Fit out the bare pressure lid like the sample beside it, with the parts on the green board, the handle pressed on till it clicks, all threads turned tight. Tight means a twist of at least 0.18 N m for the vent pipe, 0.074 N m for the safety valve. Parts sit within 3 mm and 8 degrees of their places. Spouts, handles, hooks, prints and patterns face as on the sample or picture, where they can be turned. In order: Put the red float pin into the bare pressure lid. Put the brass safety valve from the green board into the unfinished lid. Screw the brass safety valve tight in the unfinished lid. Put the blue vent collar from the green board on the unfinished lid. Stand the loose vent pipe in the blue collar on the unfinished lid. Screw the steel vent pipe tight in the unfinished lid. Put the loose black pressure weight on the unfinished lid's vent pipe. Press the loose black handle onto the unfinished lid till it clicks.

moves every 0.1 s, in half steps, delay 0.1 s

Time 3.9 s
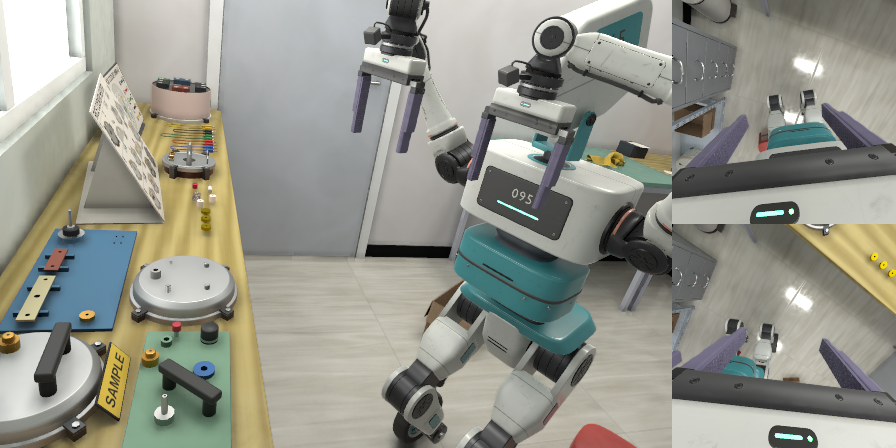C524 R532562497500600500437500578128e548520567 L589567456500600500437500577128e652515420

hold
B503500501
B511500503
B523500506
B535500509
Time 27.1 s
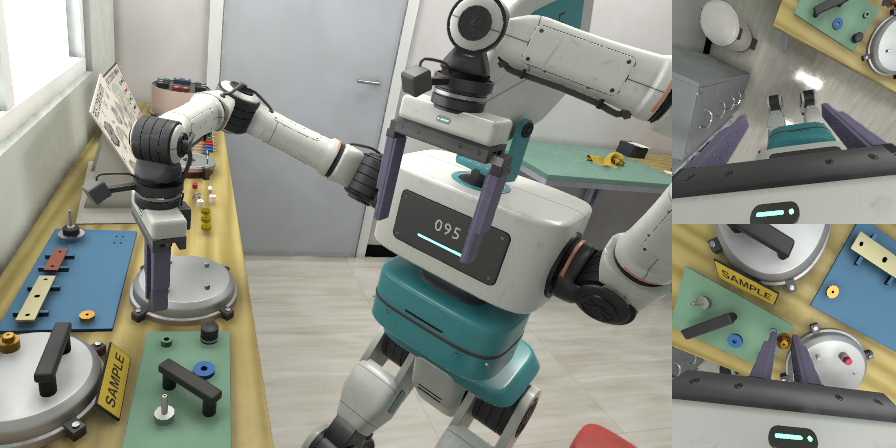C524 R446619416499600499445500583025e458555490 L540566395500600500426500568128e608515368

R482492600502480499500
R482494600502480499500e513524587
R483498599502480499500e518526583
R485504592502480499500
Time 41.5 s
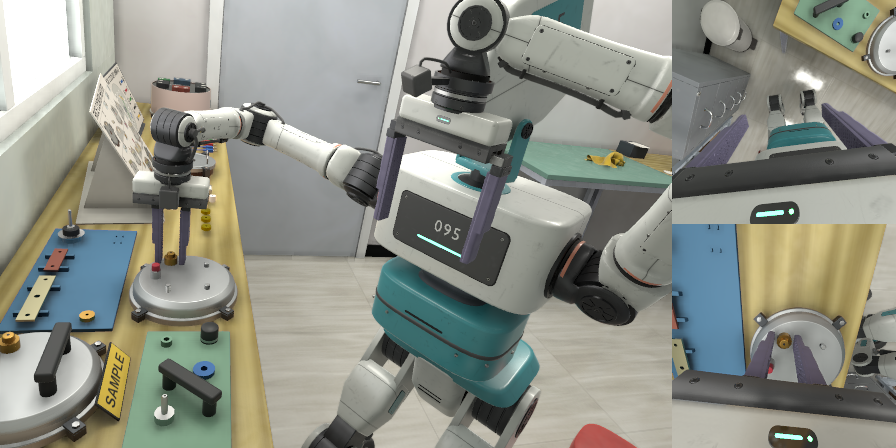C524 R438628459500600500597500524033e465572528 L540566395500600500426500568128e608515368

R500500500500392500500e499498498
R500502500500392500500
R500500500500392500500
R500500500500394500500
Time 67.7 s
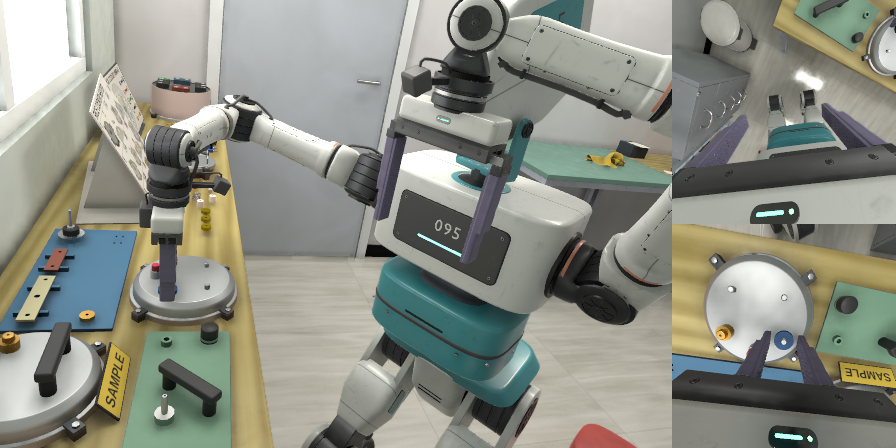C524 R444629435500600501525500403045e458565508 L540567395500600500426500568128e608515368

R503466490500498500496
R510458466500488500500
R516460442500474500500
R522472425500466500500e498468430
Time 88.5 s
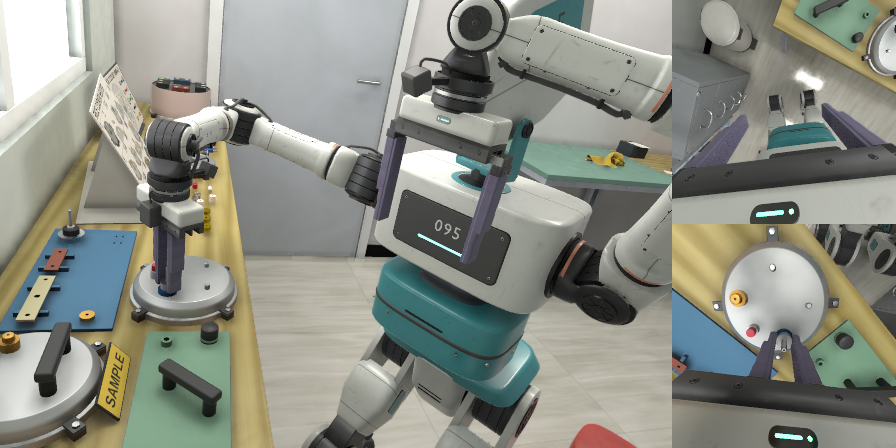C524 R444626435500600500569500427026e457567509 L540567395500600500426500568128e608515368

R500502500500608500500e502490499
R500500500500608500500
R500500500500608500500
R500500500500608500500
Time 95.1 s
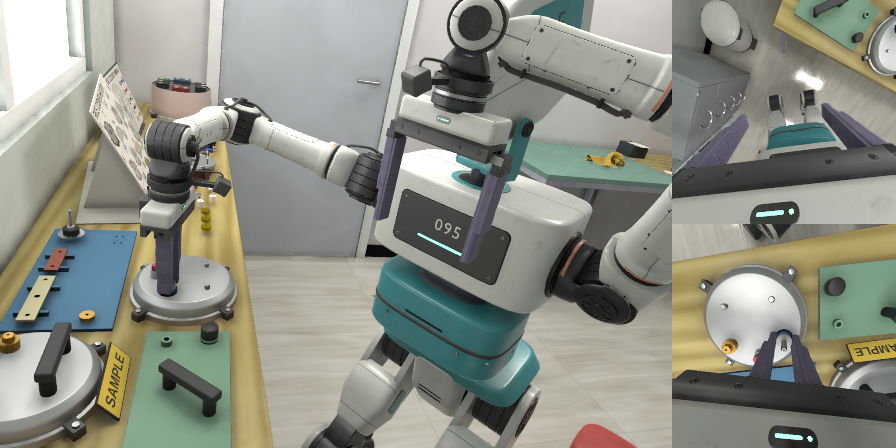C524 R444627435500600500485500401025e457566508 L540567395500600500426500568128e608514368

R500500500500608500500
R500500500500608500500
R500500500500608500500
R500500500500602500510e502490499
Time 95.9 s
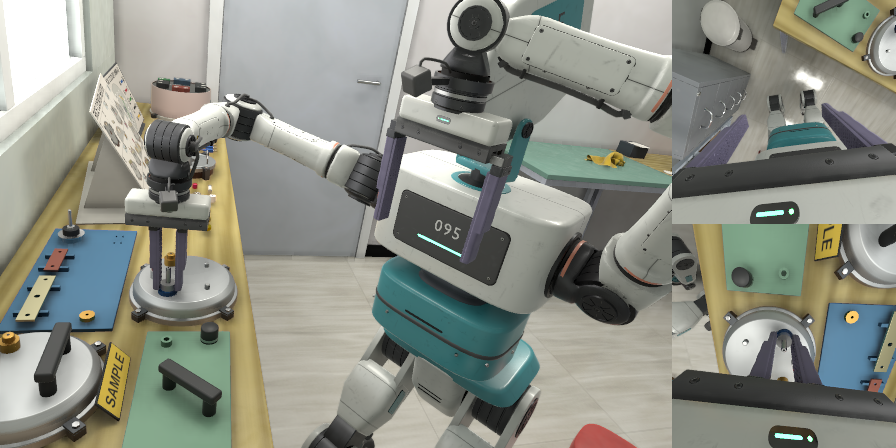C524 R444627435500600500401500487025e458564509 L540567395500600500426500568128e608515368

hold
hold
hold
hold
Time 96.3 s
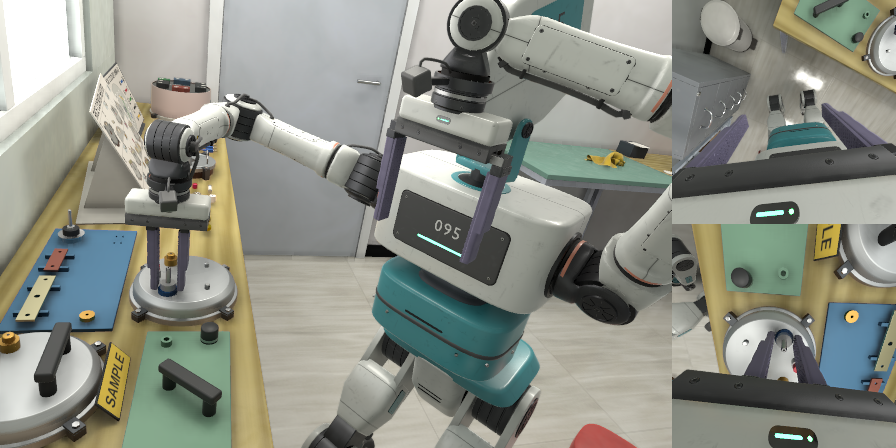C524 R444627435500600500401500488033e458564509 L540567395500600500426500568128e608515368

hold
R500500500500454500500
R500500500500410500500
R500500500500394500500
R500500500500394500500
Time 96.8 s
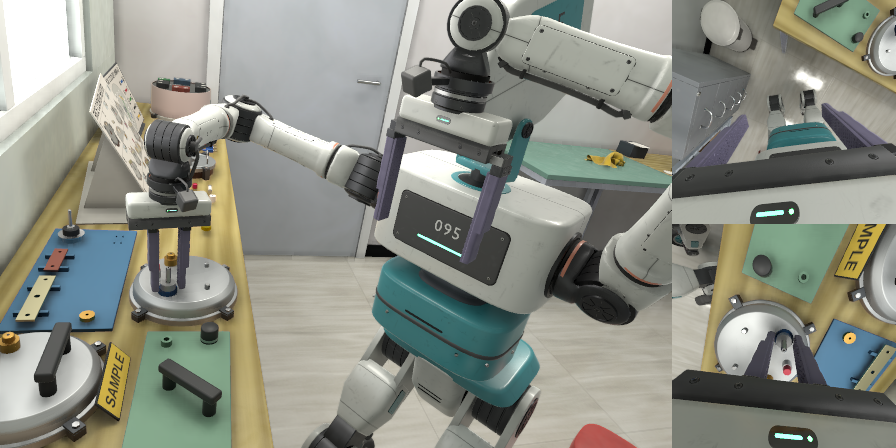C524 R444627435500600500415500448033e458565509 L540567395500600500426500568128e608515368

R500500500500394500500e500500500
R498500501500394500500
R500500500498392501500
R500500500498392501500
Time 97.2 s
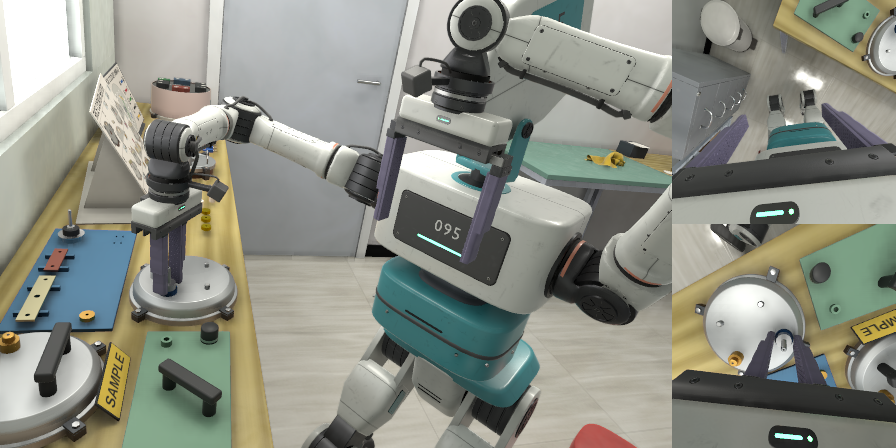C524 R444627435500600500478500402033e458566508 L540567395500600500426500568128e608515368

R500500500500392500500e500500500
R500500500500394500500
R500500500500394500500
R500500500500392500500
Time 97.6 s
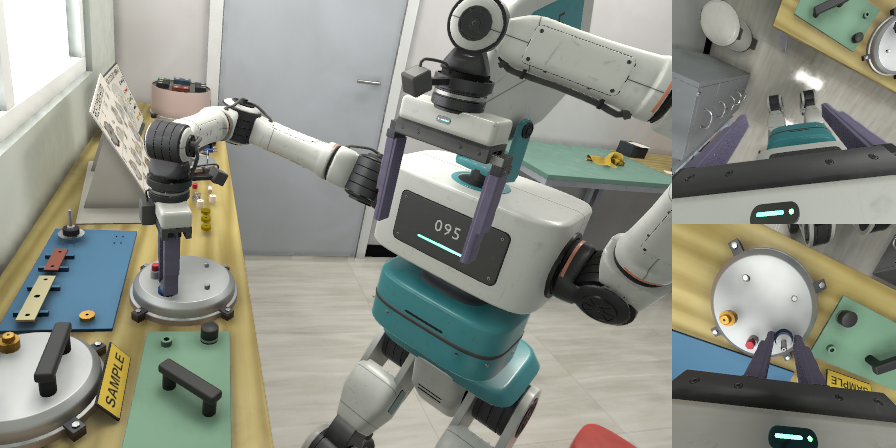C524 R444627435500600500555500416033e457567509 L540567395500600500426500568128e608515368

R500500500500392500500
R500500500500394500500e500498500
R500500500500394500500
R499500498500392500500
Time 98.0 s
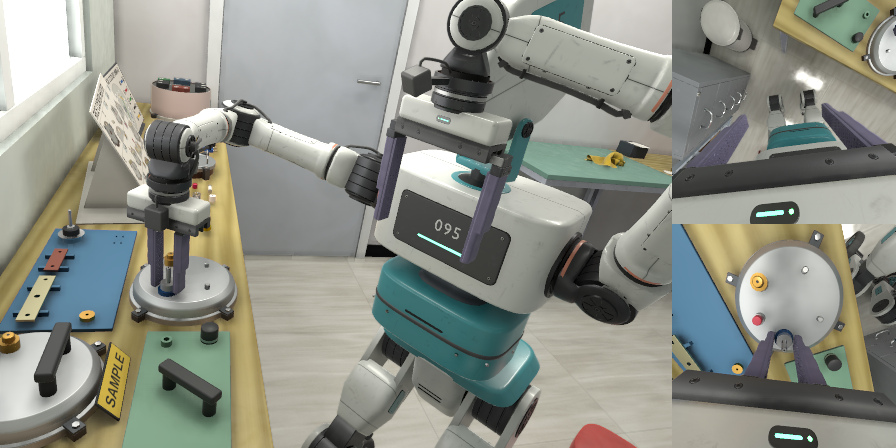C524 R444627435500600500598500481033e457567508 L540566395500600500426500568128e608515368

R500500500500392500500
R500500500500392500500
R500500500500394500500e501498502
R500500500500394500500
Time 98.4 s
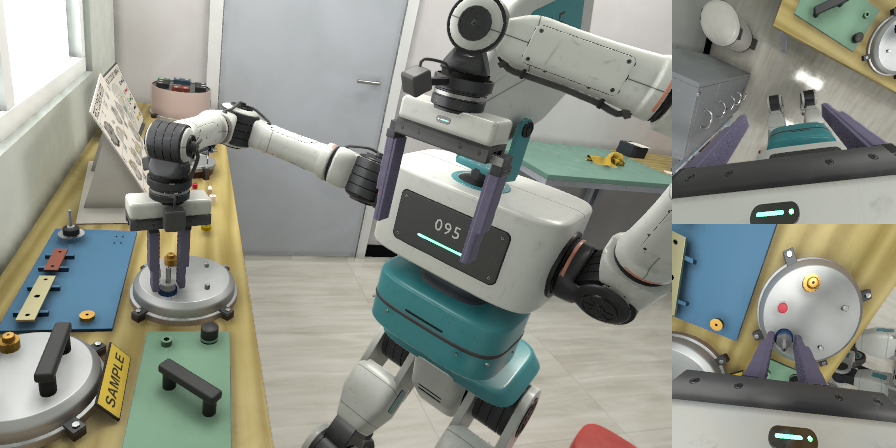C524 R444627435500600500581500558033e457569508 L540567395500600500426500568128e608515368

R500500500500392500500
R500500500500392500500
R500500500500394500500
R500500500500394500500e501498502
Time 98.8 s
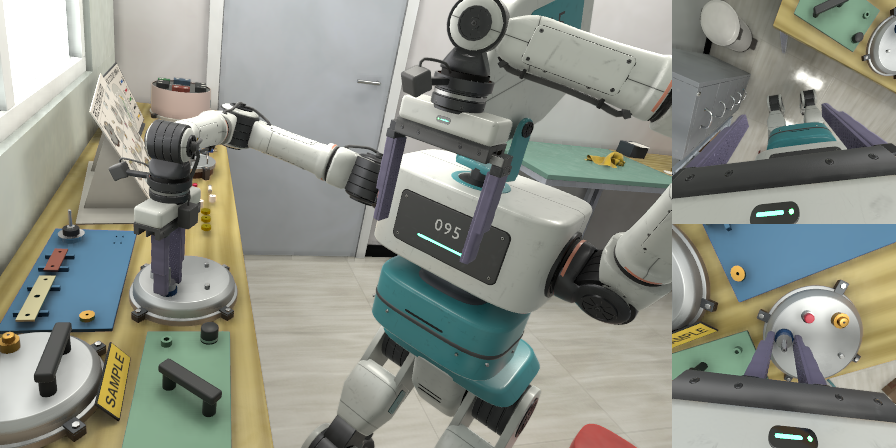C524 R444627435500600500515500599033e457569508 L540567395500600500426500568128e608515368

R500500500500392500500
R500500500500400500467
R500500500500434500500
R500500500500476500500
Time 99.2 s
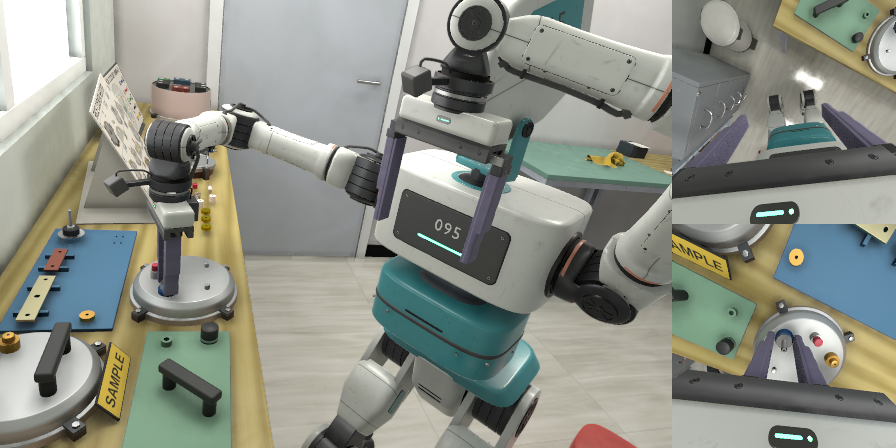C524 R444627435500600500444500583031e457569509 L540567395500600500426500568128e608515368

R500500500500536500500
R500500500500584500500
R500500500500604500500e501490497
R500500500500608500500
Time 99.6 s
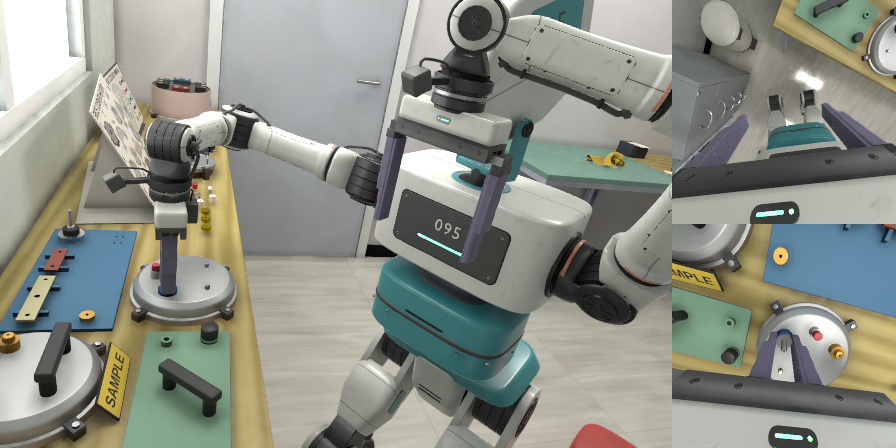C524 R444627435500600500476500597025e457570508 L540567395500600500426500568128e608515368

R500500500500610500500
R500500500500610500500
R500500500500608500500
R500500500500608500500e500492496
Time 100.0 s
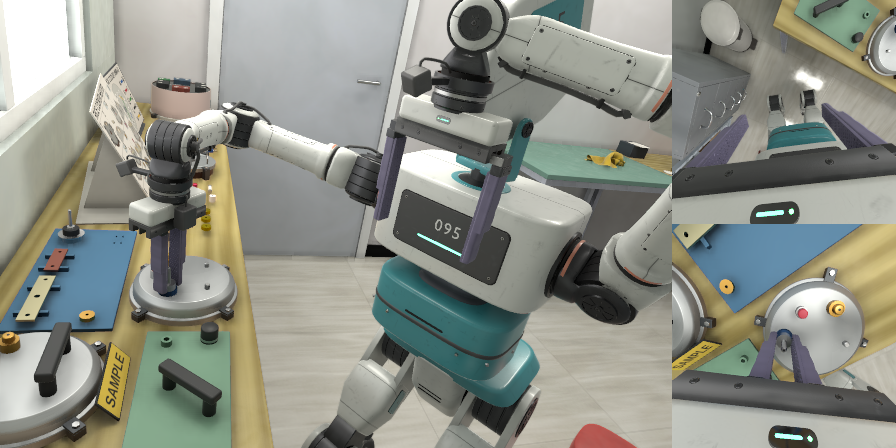C524 R444627435500600500554500584025e457569509 L540566395500600500426500568128e608515368

R500500500500608500500
R499500498500608500500
R499500498500608500500
R499500498500610500500
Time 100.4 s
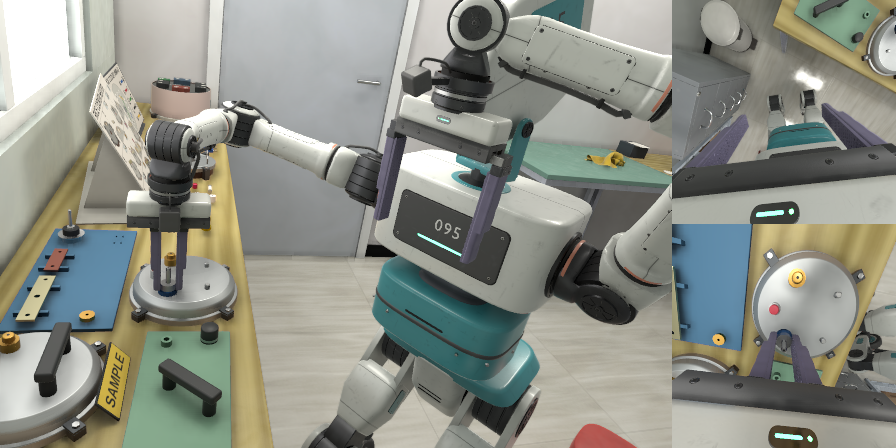C524 R444627435500600500598500519025e457568509 L540566395500600500426500568128e608515368

R499500498500610500500e502490499
R499500498500608500500
R499500498500608500500
R499500498500608500500
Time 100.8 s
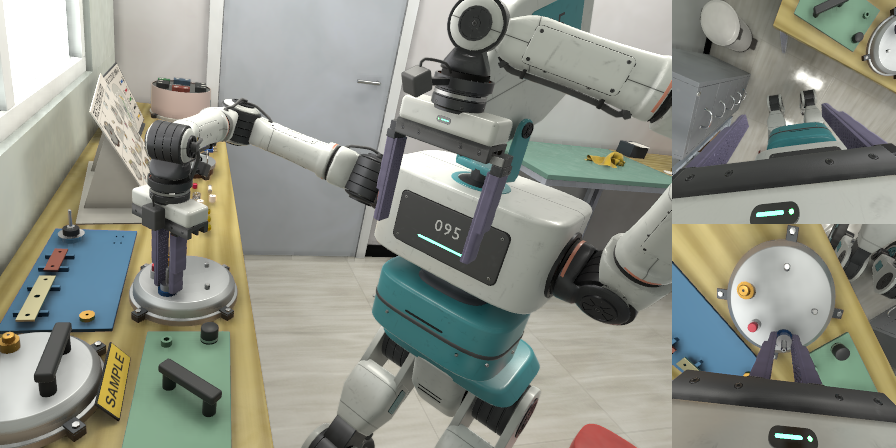C524 R444627435500600500581500442025e457567508 L540567395500600500426500568128e608515368

R499500498500610500500
R499500498498610501500e501496504
R499500498498610501500
R500500500500612500500
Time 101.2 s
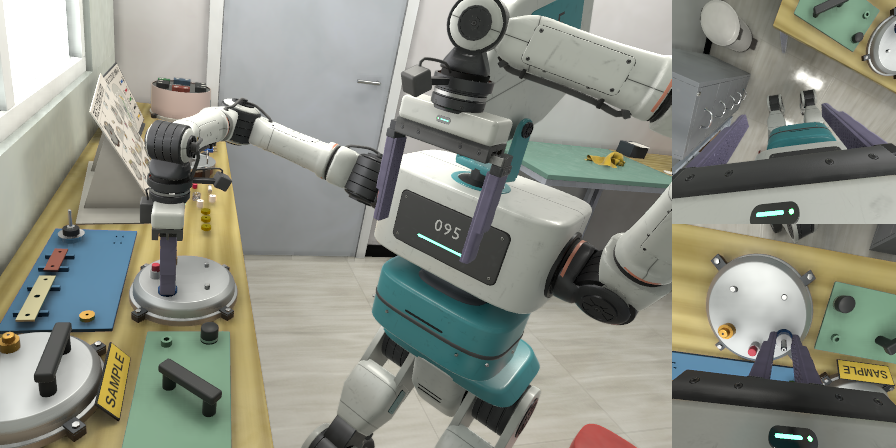C524 R444627435500600500515500401026e457567509 L540566395500600500426500568128e608515368

R500500500500612500500e502490499
R500500500500612500500
R499500498500614500500
R498500501499612498500
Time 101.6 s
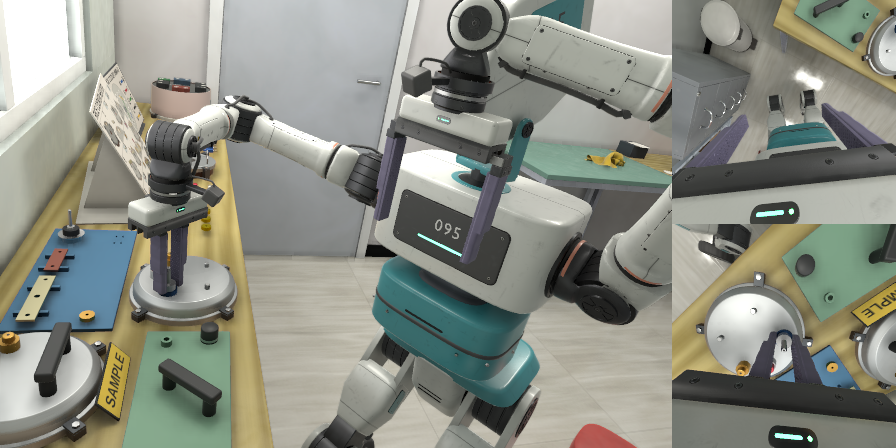C524 R444627435500600500439500421026e458565509 L540567395500600500426500568128e608515368

R498500501500598500500
R500500500500580500500
R499500498500560500500
R500500500500544500500
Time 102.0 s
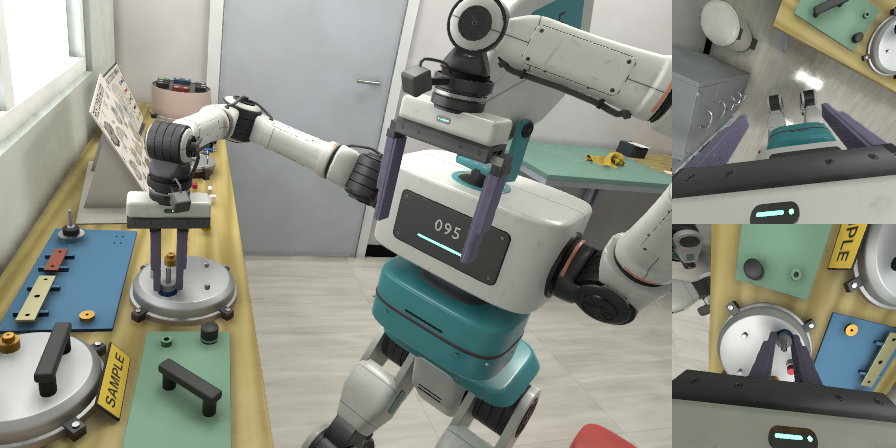C524 R444627435500600500404500473026e458565509 L540567395500600500426500568128e608515368

R500500500500524500500
hold
R500500500500504500500
hold
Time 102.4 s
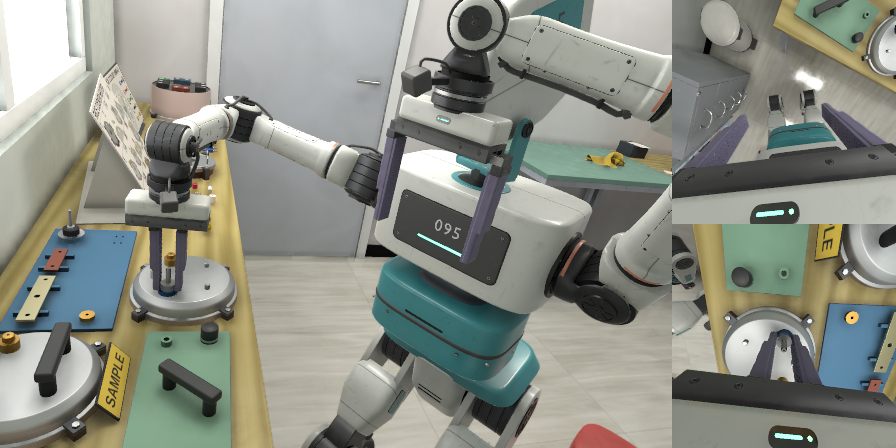C524 R444627435500600500401500487025e458565509 L540567395500600500426500568128e608515368

hold
R500500500500502500513
hold
hold
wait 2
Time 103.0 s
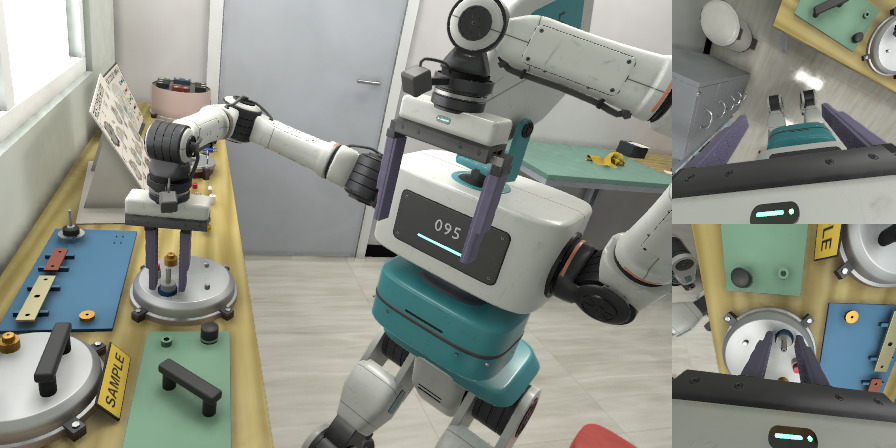C524 R444627435500600500401500488038e458565509 L540567395500600500426500568128e608515368

hold
R500500500500462500500e501496504
R500500500500424500500
R500500500500412500500
R500500500500412500500
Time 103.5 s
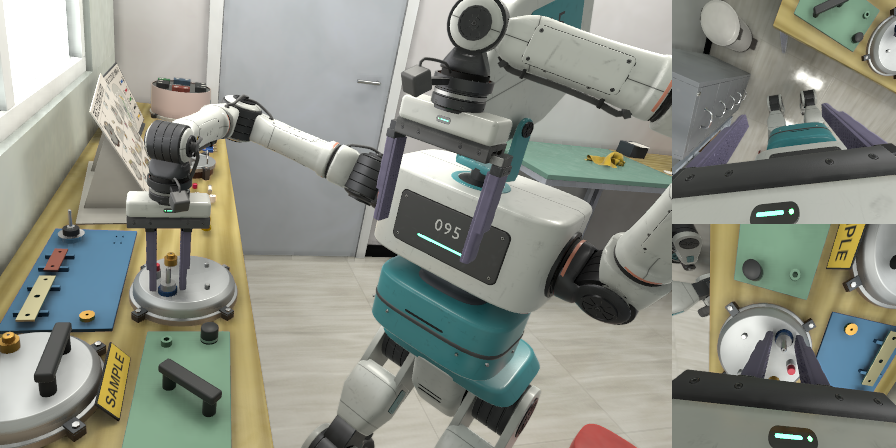C524 R444627435500600500408500461038e458565509 L540566395500600500426500568128e608515368

R498500501500410500500
R500500500500416500462e501498502
R500500500500444500500
hold
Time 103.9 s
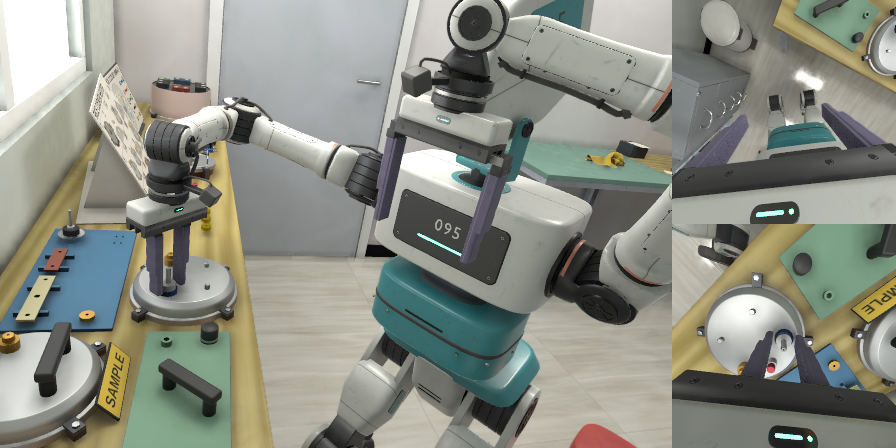C524 R444627435500600500450500413038e458566509 L540567395500600500426500568128e608515368

R500502500500528500500
R500502500500568500500
R500502500498588501500
R500502500500590500500
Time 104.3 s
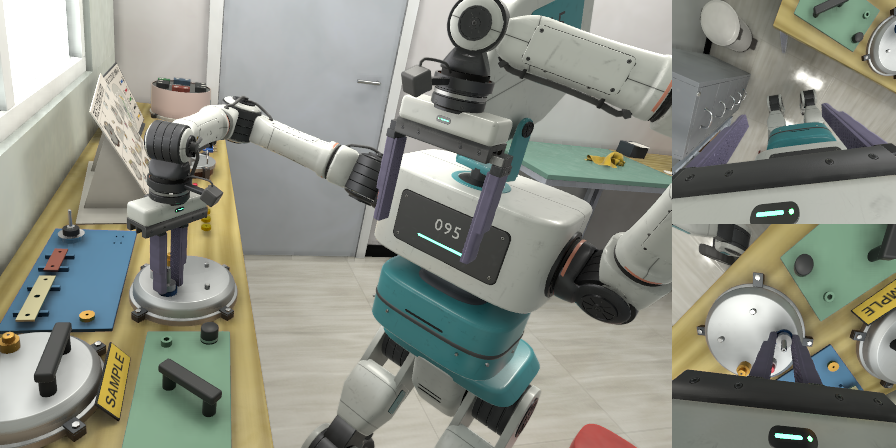C524 R444627435500600500439500421026e458566508 L540567395500600500426500568128e608515368

R498500501500584500500e502492499
R498500501500576500500
R500500500500560500500
R500500500500544500500
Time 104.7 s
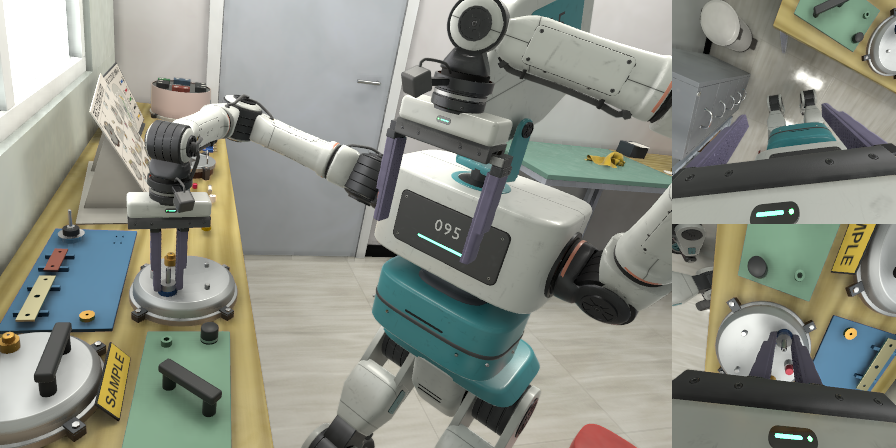C524 R444627435500600500405500468026e458565509 L540567395500600500426500568128e608515368

R500500500500524500500
R500500500500510500500
hold
hold
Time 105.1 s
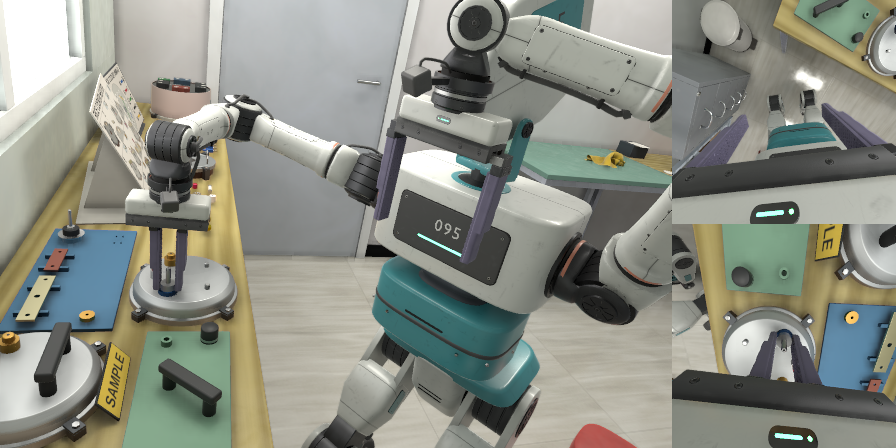C524 R444627435500600500401500487025e458565509 L540566395500600500426500568128e608515368

R500500500500502500513
hold
hold
hold
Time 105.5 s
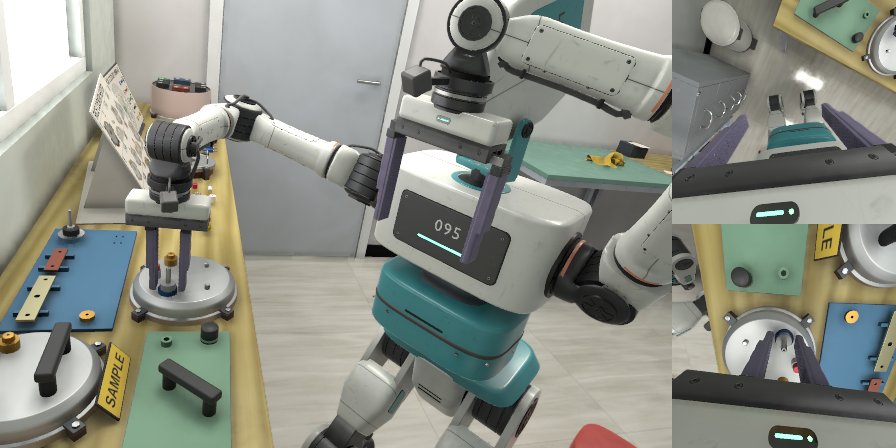C524 R444627435500600500401500487038e458565509 L540567395500600500426500568128e608515368

hold
hold
R500482500
R501462497500498500500
R508444493500486500500
